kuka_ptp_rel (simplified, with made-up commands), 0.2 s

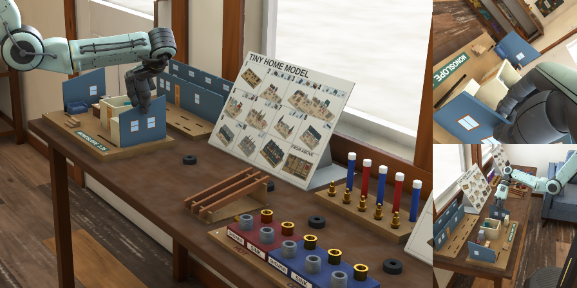R joints -40 20 76 45 -100 -109, 361 426 115, 0 24 -97, -88 47 11, 1, tips 19 47 148, 30 67 150, 8 67 150, -13 52 67. Torso joints 785. Base. Camera 1340 -1194 721, -39 85 -36, 91 42 2

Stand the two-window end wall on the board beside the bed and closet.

PTP_REL {A1 0.00, A2 0.03, A3 -0.38, A4 -0.04, A5 0.25, A6 -0.25}
GRIP(0.0)
SET_thumb({thumb_x -1.3, thumb_y -13.0, thumb_z 4.6})
SET_index({index_x 1.4, index_y 7.3, index_z 2.3})
SET_middle({middle_x 0.5, middle_y 6.4, middle_z 2.5})
